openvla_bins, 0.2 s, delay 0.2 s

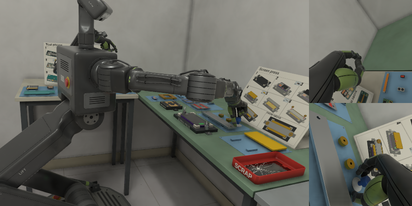R 385 89 1163, 21 93 30, 46 -36 81, 38, tips 15 20 124, 24 73 126, 6 73 125, -9 39 63, -21 39 59. L -294 -309 1579, 9 83 55, -51 52 -68, 0, tips 33 -78 94, 29 -110 121, 5 -40 64, -10 -37 59, -22 -38 55. Base. Camera 403, 8 -96 -28

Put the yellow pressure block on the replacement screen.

129 113 123 128 128 128 167 128 116 128 128 141 128 128 141 128 128 129 129 128 128 128 128 128 128 128 128 128 0 128 128 128 128 128 128 128 128 128 128 128 128 128 128 128 128 128 128
